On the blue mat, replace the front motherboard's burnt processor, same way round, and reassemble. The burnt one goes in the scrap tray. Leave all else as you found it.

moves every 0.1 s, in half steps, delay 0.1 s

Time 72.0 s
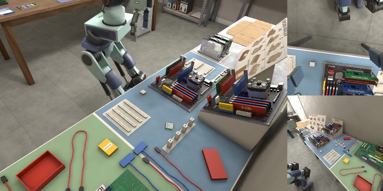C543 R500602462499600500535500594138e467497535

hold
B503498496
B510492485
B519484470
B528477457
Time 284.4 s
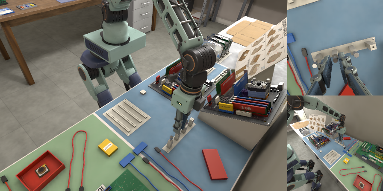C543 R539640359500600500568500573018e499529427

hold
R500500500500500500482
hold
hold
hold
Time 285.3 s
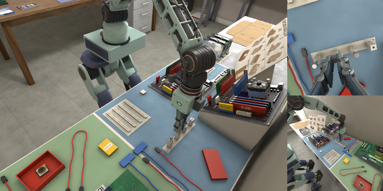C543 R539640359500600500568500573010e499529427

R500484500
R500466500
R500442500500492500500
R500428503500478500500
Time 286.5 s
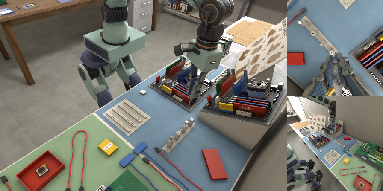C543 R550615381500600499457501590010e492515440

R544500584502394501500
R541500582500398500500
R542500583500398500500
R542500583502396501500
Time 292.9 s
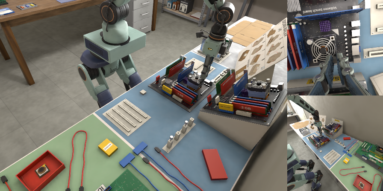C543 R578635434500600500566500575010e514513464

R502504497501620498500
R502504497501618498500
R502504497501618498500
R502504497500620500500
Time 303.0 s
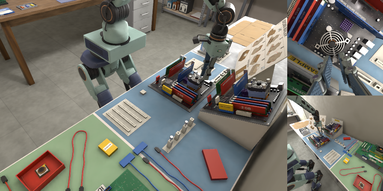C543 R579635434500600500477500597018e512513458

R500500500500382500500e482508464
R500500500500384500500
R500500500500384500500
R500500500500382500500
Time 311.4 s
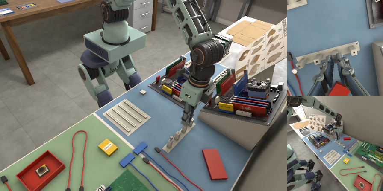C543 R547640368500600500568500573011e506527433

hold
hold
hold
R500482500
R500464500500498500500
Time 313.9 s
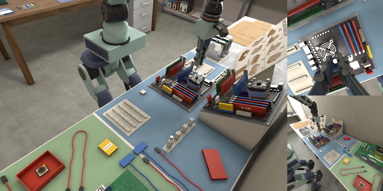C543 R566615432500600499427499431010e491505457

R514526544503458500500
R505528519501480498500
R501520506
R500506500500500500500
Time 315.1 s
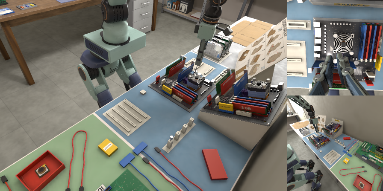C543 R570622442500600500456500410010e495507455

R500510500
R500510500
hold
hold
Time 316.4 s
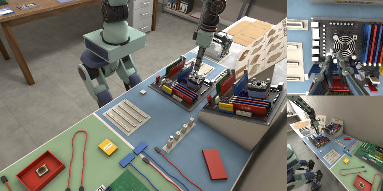C543 R570630442500600500456500410010e498510452

R500516500
R500516500
R500516500
R498514499
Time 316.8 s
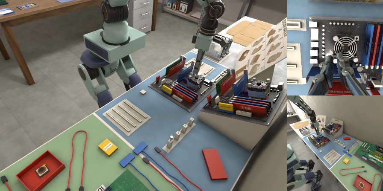C543 R570634442500600500456500410010e500511451

R498508499
hold
hold
R498506499500514500500
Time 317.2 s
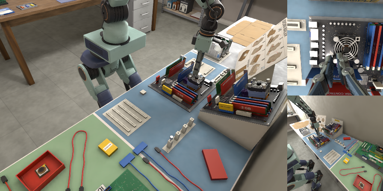C543 R570635442500600500456500410010e500512450

R498506499500536500500
R498506499500570500500
R498506499501602498500
R497506500501614498500
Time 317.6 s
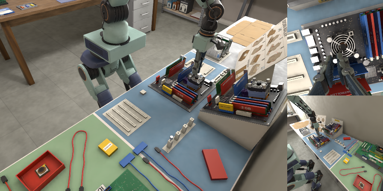C543 R570635442500600500426500433010e501511452

R499506502500620500500
R500506500500620500500
R500506500501620498500
R502506501501620498500
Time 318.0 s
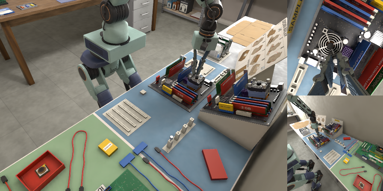C543 R570635442500600500401500515010e504509459

R502506501501620498500
R502506501501620498500
R503506500501620498500
R503506500501618498500
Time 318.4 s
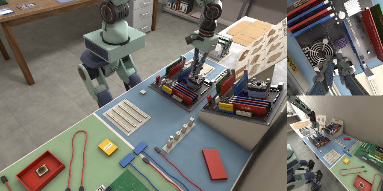C543 R569635442500600500450500586010e506508464

R503506500501620498500
R504506498501620498500
R504506498501618498500
R504506498501620498500
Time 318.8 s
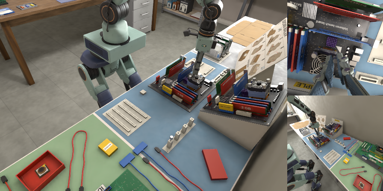C543 R569635442500600500535500594010e508508469

R504506498501620498500
R502506497501620498500
R504506495501618498500
R502506497501620498500
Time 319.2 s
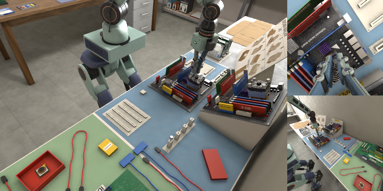C543 R570635442500600500595500530010e511508474

R502506497500618500500
R501504496500620500500
R501504496500620500500
R501502496500620500500
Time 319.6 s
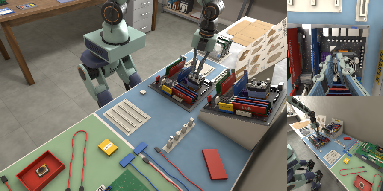C543 R570635442500600500583500445010e513508479

R500502497500618500500
R500500497500618500500
R500500497502616501500
R500498497503606500500e517510531
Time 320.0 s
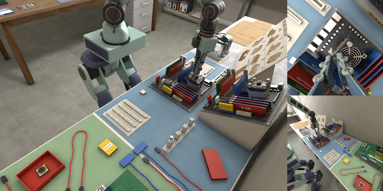C543 R570635442500600500510500401010e516510485

R498498499500590500500
R500498500500554500500
hold
hold
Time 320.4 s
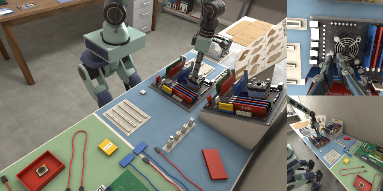C543 R570635441500600500457500410010e519511490

hold
R500500500
R500502500
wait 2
R500502500500486500510
R500502500500464500508
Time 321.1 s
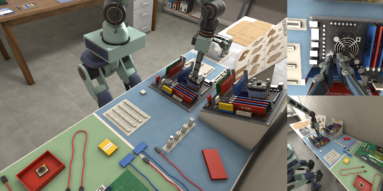C543 R570635441500600500459500409010e519511490

R500502500500430500500
R500500500500400500500
R500498500498386499500
R500500500498382499500
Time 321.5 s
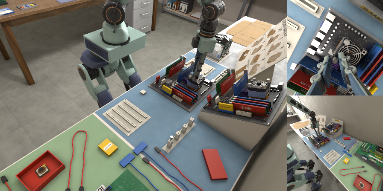C543 R570635441500600500517500401018e517510486

R500500500500382500500
R500500500500382500500
R500498500498382499500
R500498500498384499500
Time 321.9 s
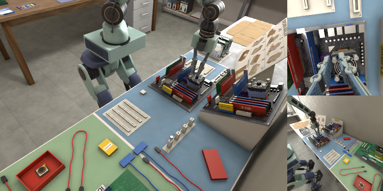C543 R570635442500600500588500452018e514509480

R500500500499384502500
R500500500499384502500
R500500500500382500500
R498500499500382500500
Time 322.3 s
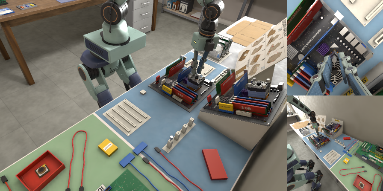C543 R570635442500600500593500537018e511508475

R500500500500380500500
R500500500500384500500
R500500500498384499500
R500500500498382499500
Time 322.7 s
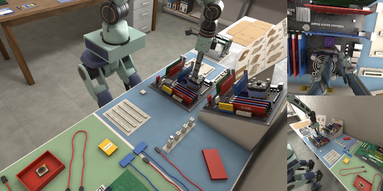C543 R570635442500600500529500596018e509508470

R500500500499382502500
R500500500499382502500
R500500500500384500500
R499500502500384500500
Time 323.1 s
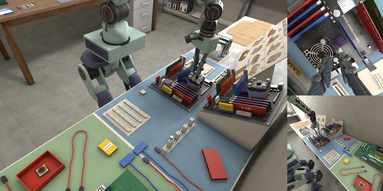C543 R570635442500600500444500583018e506508465

R500500500499382502500
R500500500499382502500
R500500500500384500500
R500500500500384500500
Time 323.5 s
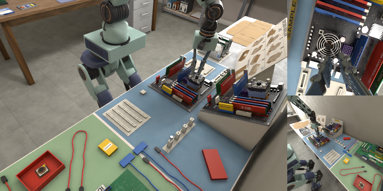C543 R570635442500600500400500508018e504509460

R500502500500382500500
R500502500500386500500
R500500500500394500500
R500500500500414500482
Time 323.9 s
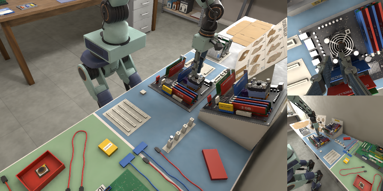C543 R570635442500600500430500428018e501511453

R500500500500464500500
R499500502500516500500
R500500500500568500500
R500500500500600500500
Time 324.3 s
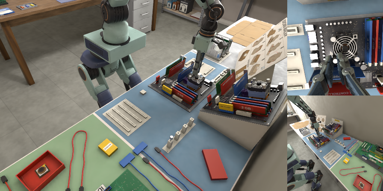C543 R570635442500600500440500420011e500511451

R499500502500614500500
R500500503501620498500
R502500501501618498500
R502500501501618498500
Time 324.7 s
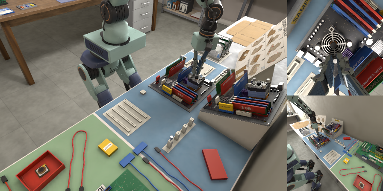C543 R570635442500600500400500494010e503510457

R502500501501618498500
R503500502501618498500
R503500502501620498500
R504500501501616498500
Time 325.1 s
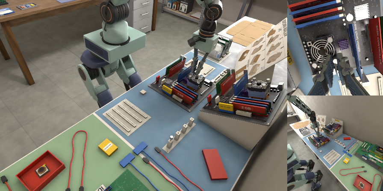C543 R569635442500600500433500574010e505508463

R504500501501616498500
R504500501501618498500
R506500499501616498500
R506500499501616498500
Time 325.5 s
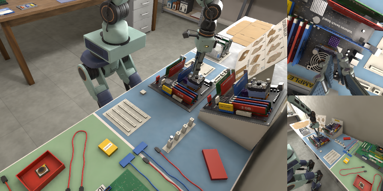C543 R569635442499600500515500599010e508508468

R506502499501618498500
R505502496501618498500
R505502496501616498500
R505502496500618500500
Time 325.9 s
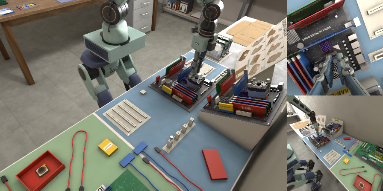C543 R569635442499600500586500551010e510508473

R504502495500620500500
R502502497498620499500
R502502497500618500500e517504531
R501500496500618500500
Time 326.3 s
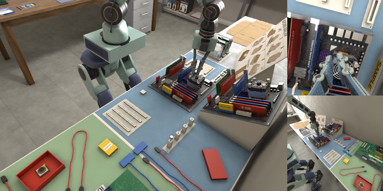C543 R570635442500600500593500464010e513508478

R501500496500618500500
R500500497500618500500
R500498497500618500500
R500498497502616501500
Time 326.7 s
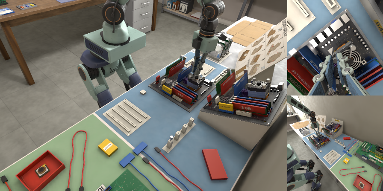C543 R570635442500600500531500405010e516509484

R498496499502606501500
R498496499502586501500
R498496499500552500500
R500496500499518502500
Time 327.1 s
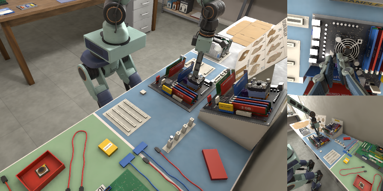C543 R570635441500600500461500408010e519511489

hold
R500496500500500500500
hold
R500496500500498500510
R500496500500484500508
